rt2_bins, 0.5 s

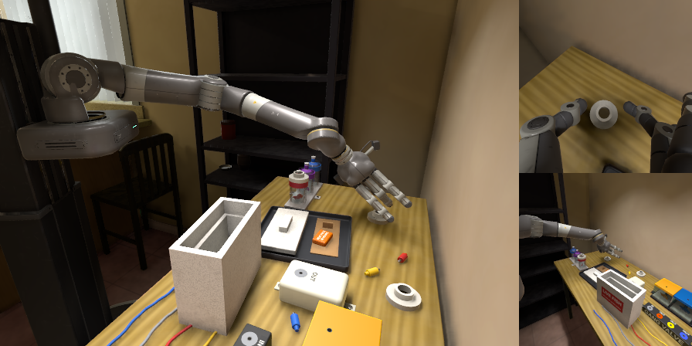R 914 -19 84, 70 -2 -72, -1 -100 2, 63, tips 0 -44 176, 30 125 157, 0 42 178, -30 122 160. Base. Camera 477 -831 478, 7 93 -35, 100 -8 -1

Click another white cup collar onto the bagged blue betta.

0 126 128 98 128 128 128 170 128 134 128 128 128 128 128 122 128 128 127 129 128 128 128
